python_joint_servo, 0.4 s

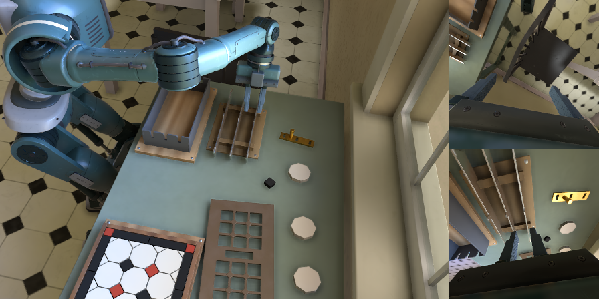R joints 104 25 -112 75 -83 95 -29, 533 -214 912, -9 -31 -95, 96 -27 -1, 26. L joints 117 34 -102 79 -69 98 -136, 515 195 1064, 0 0 -100, 0 100 0, 110. Torso joints 328. Base. Camera 318 -991 1658, 12 64 -76, 99 -13 4
right.servo_j([1.807, 0.445, -1.949, 1.304, -1.440, 1.661, -0.498])
right.gripper.move(0.026)
left.servo_j([2.047, 0.600, -1.774, 1.384, -1.202, 1.713, -2.369])
left.gripper.move(0.110)
torso.move(0.328)
base.move(0.000, 0.000, 0.000)

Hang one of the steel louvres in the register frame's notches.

right.servo_j([1.763, 0.421, -1.963, 1.241, -1.450, 1.642, -0.459])
